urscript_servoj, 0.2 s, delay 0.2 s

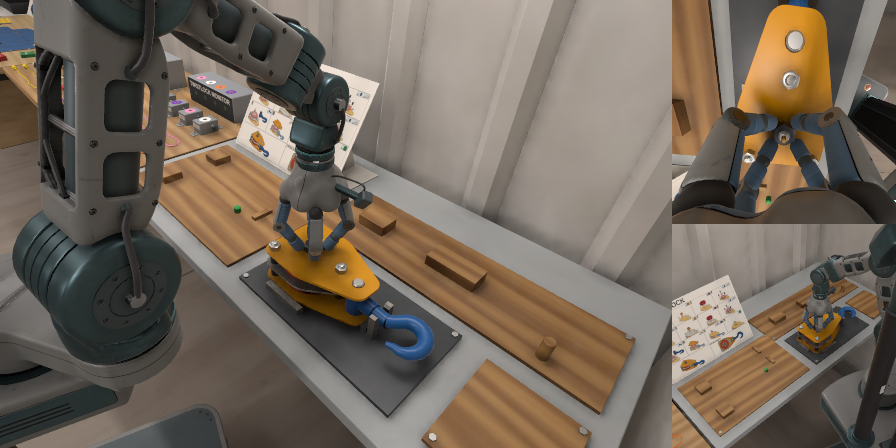R joints 43 -69 11 120 0 49 -133, 474 28 93, 0 0 -100, -93 35 0, 32, tips 0 -25 158, 26 0 158, 0 25 157, -25 0 158. Torso joints 580. Base. Camera 252 -461 540, 38 70 -60, 90 -44 5
servoj([0.7467, -1.1973, 0.1835, 2.1000, 0.0007, 0.8551, -2.3290])
rq_move(205)
set_thumb([0.000, -0.025, 0.158])
set_index([0.026, 0.000, 0.158])
set_middle([0.000, 0.025, 0.157])
set_ring([-0.025, 0.000, 0.158])
set_torso([0.580])
set_base([0.000, 0.000, 0.0000])

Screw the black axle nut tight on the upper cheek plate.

rq_move(235)
set_thumb([0.000, -0.016, 0.154])
set_index([0.012, 0.000, 0.152])
set_middle([0.000, 0.012, 0.152])
set_ring([-0.010, 0.000, 0.152])
set_base([0.000, 0.000, -0.0004])
